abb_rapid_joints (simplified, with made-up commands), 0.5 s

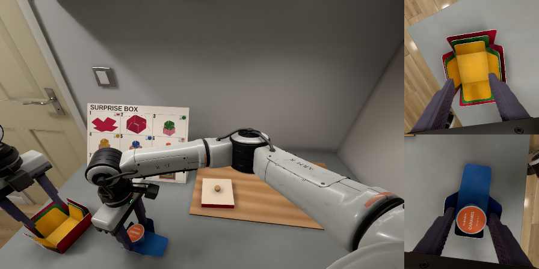R joints 75 11 -85 85 -104 91 29, 450 2 51, -1 0 -100, -71 71 0, 59. L joints 88 27 -89 63 89 -90 74, 588 203 119, 0 0 -100, 61 -79 0, 59. Torso joints 363. Base. Camera 147 -44 550, 72 -41 -56, -50 -87 0
T_ROB_R: MoveAbsJ [75.1,10.8,-84.8,85.2,-104.4,91.3,28.5], v10, fine, tool0;
T_ROB_R: g_MoveTo 59.2;
T_ROB_L: MoveAbsJ [88.5,27.1,-88.9,63.5,88.7,-89.9,74.2], v10, fine, tool0;
T_ROB_L: g_MoveTo 58.7;
Set_torso [362.5];
Set_base [0.0,0.0,0.0];

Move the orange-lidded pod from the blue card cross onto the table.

T_ROB_R: MoveAbsJ [75.1,10.1,-84.9,84.2,-104.6,91.0,28.2], v10, fine, tool0;
T_ROB_R: g_MoveTo 55.2;
Set_base [0.0,0.1,0.0];
